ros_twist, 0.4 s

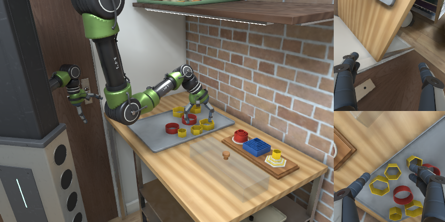R 424 -481 91, 0 0 -100, -16 99 0, 86, tips 0 -52 146, 12 51 147, -12 51 147. L 457 78 100, 53 -27 -80, -76 27 -60, 126, tips 0 75 145, 12 -74 147, -12 -74 147. Base. Camera -713 -603 682, 88 21 -43, 21 -98 -4

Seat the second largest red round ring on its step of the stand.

right_twist: {linear: {x: 0.047, y: 0.216, z: -0.029}, angular: {x: 0.01, y: -0.01, z: -0.08}}
right_gripper: {position: 0.086}
right_thumb: {thumb_x: 0.000, thumb_y: 0.000, thumb_z: 0.000}
right_index: {index_x: 0.000, index_y: 0.000, index_z: 0.000}
right_middle: {middle_x: 0.000, middle_y: 0.000, middle_z: 0.000}
left_twist: {linear: {x: 0.000, y: 0.001, z: 0.000}, angular: {x: 0.00, y: 0.00, z: 0.00}}
left_gripper: {position: 0.126}
left_thumb: {thumb_x: 0.000, thumb_y: 0.000, thumb_z: 0.000}
left_index: {index_x: 0.000, index_y: 0.000, index_z: 0.000}
left_middle: {middle_x: 0.000, middle_y: 0.000, middle_z: 0.000}
cmd_vel: {linear: {x: 0.000, y: 0.000}, angular: {z: 0.000}}
